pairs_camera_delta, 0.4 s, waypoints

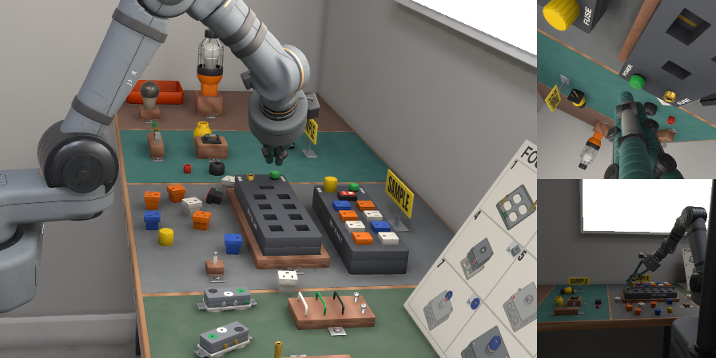R 12 -42 1588, -2 42 91, -23 88 -41, 5. Base. Camera 1425, 7 -94 -34

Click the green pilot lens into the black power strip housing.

position x=+0 y=-2 z=+1 rotation rx=-17.7 ry=+1.3 rz=+4.5 grip=+2 | base forward=+0 left=+0 turn_left=+0.0
